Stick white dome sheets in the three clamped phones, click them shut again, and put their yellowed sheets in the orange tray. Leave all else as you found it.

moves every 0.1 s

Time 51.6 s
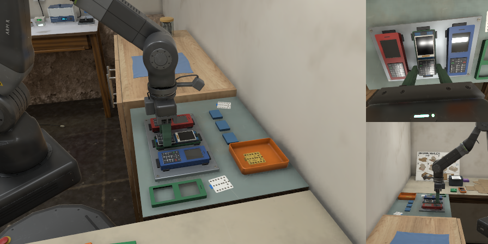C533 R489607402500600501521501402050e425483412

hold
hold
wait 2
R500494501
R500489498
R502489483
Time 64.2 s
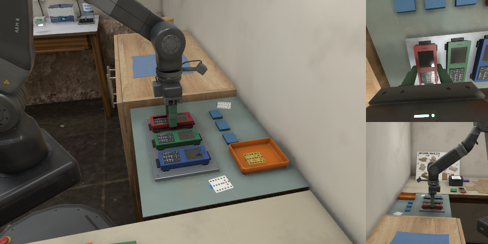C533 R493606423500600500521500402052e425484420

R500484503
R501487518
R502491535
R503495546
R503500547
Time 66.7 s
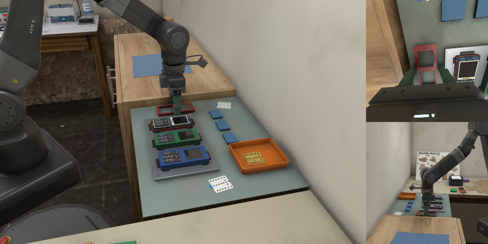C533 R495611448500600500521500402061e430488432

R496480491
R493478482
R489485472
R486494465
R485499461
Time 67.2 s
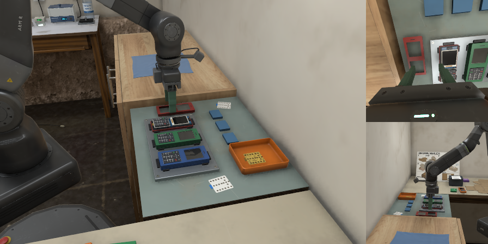C533 R491604439500600501522500402061e422483425

R486499462499500500490
R487500467
R489500474
R494500485
hold
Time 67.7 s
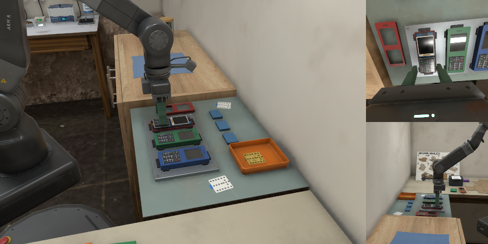C533 R485604421500600500521500402051e418481418

hold
hold
hold
R499499500
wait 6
R500504500
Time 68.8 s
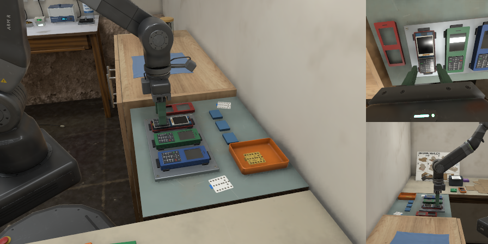C533 R485604421500600500521500402051e418481418

R500507500
R499508500
R499507500
R499504500
hold
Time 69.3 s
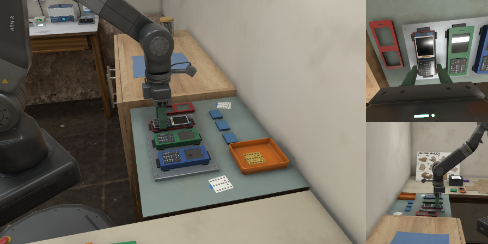C533 R485607421500600500521500402051e421482419

hold
R499499500500500500486
hold
hold
hold
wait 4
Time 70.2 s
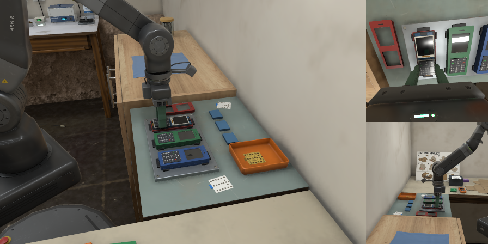C533 R485607421500600500521500402040e421482419

R499494500
R498488502
R490488515
R481491530
R475495540
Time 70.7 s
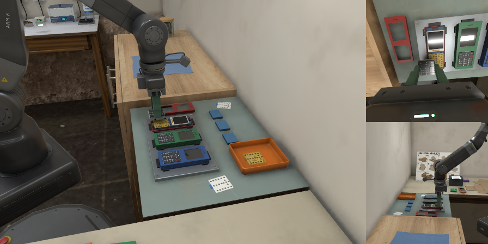C533 R480603430500600499521499402040e415480420

R474500542
R480512532
R488523519
R495524508
R498517502
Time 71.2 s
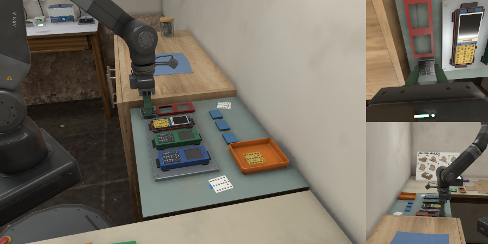C533 R473611442500600499521499402040e415481426

R499508500
hold
hold
R500500500500500500508
hold
hold
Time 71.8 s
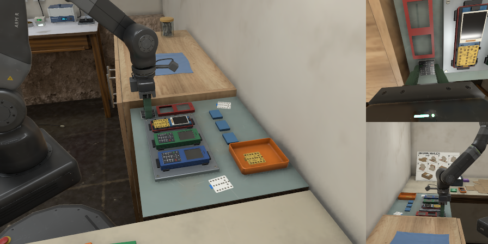C533 R473612442500600500521500402040e417482427

hold
hold
hold
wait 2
R499492500
R500484498
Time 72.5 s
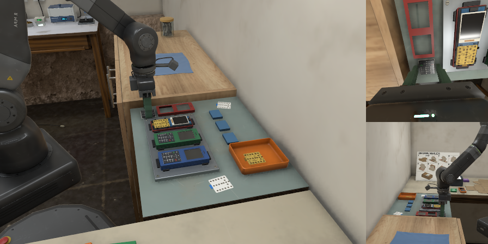C533 R473611442500600500521500402048e416481427

R506479488
R513479476
R521486464
R524496458
R521505464500500500500
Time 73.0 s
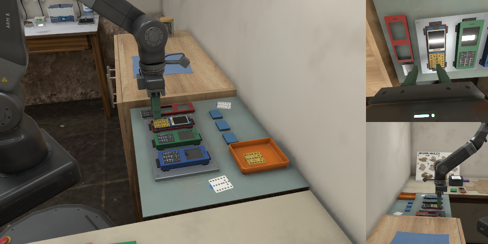C533 R482604426500600500521500402048e416480420

R515510476
R507511488
R501510496
R499506500
hold
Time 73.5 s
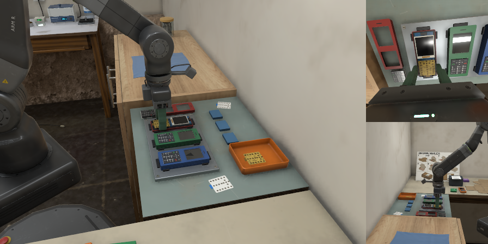C533 R485609421500600500522500402048e422482419

hold
hold
R499499500500500500491
hold
hold
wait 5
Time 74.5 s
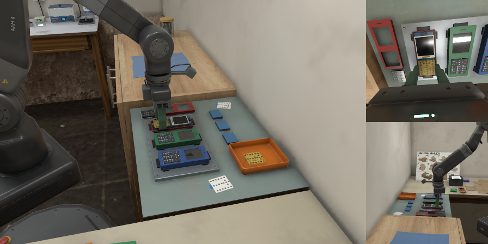C533 R485608421500600500522500402042e422482419

R499496500
R501491499
R509486494
R519485488
R532489481
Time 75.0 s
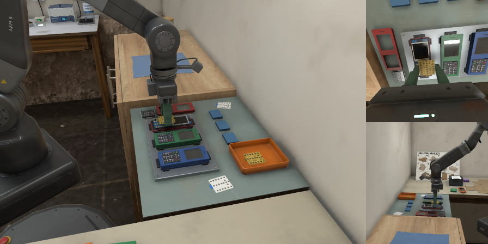C533 R491603418500600500522500402042e421482418

R541496476
R546500474
R546500473
R546499473
R545499473
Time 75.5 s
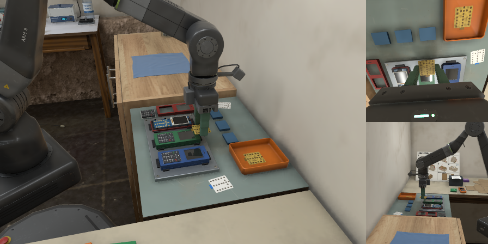C533 R516603404499600500521500402042e438490413

R545499473
R545499473
R546499473
R544500474
R536504479
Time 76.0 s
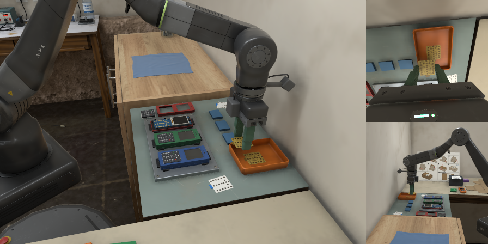C533 R538603391499600500521500402042e456503407

R525507485
R513505492
hold
hold
hold
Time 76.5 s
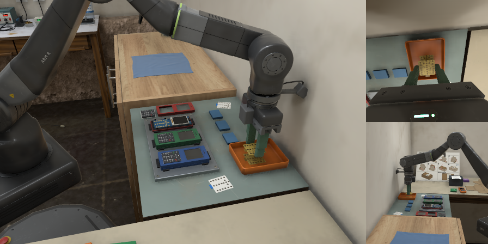C533 R545605387500600500521500402042e462509405

hold
hold
R499507500
R499515500
R499517500
R499511500
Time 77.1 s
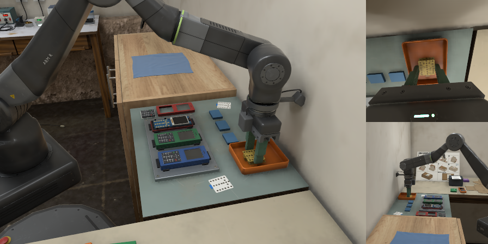C533 R545611387500600500522500402042e464510405

R498505500
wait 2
R499499500
R499500500500500500509
hold
R499499500
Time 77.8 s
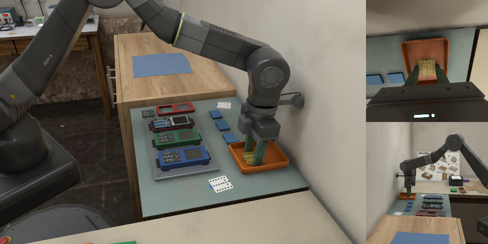C533 R545612387500600500522500402042e464511405

hold
hold
hold
hold
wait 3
R499489500
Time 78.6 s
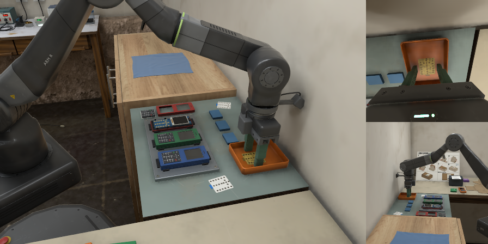C533 R545612387500600500522500402051e464511405

R497480498500499499500
R490479488500496498500
R481485477501493498500
R474495468501491497500
R472504466501491497470
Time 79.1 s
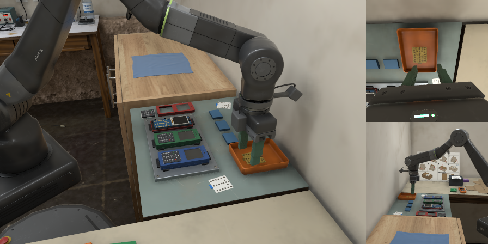C533 R540604380502600501529500404051e457504401

R476512471501494498500
R483514480500497499500
R491509490
hold
R499500500
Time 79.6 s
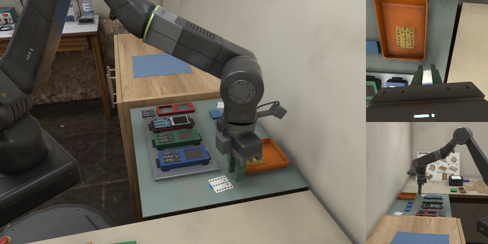C533 R531610369505600502536500407021e454502396

hold
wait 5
R498504500
R497509500
R498509500
R499506500
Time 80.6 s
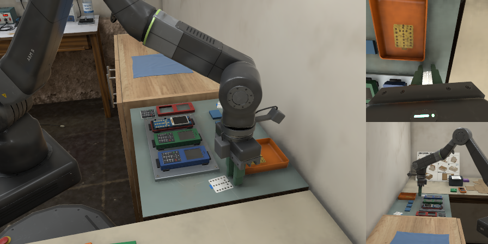C533 R531613369505600502536500407021e456503396

hold
hold
hold
R498501500500501500500
R496501499500502500500
R494501498500503500500
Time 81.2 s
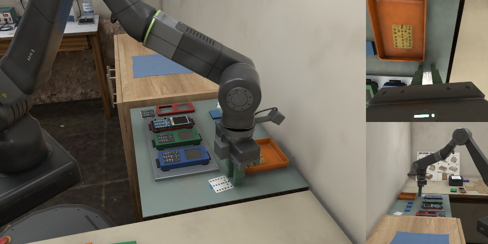C533 R531613369505600502535500406021e455503396

R492501496500505500500
R490501495500506500500
R488500494500507500500
R487500494500508501500
R489500496500506500500
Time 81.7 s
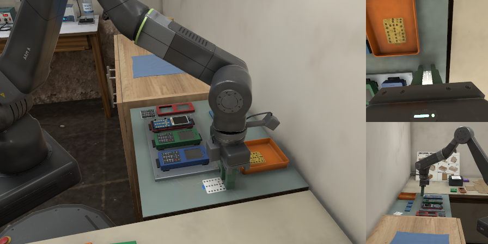C533 R526613366505600501523500403021e453501395

R488501497500503500500
R488500498
R487501498
R487501498
R488501498500501501500
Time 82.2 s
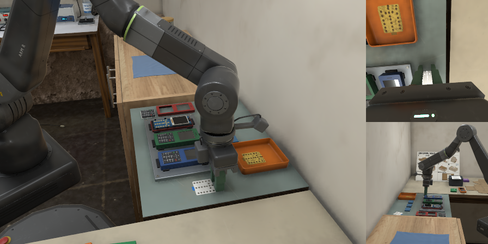C533 R521613365506600501521500402021e450498394

R489501498
R489501498500500500500
R490500498
R488501498
R488501498
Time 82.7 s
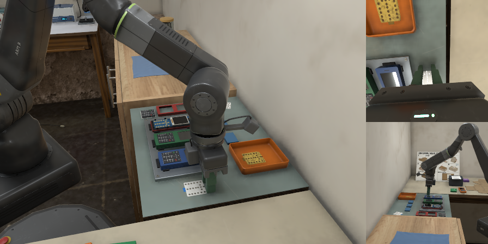C533 R515613364506600501521500402021e447496394

R489501498
R490501498
R490501499
R490501499
R491501499
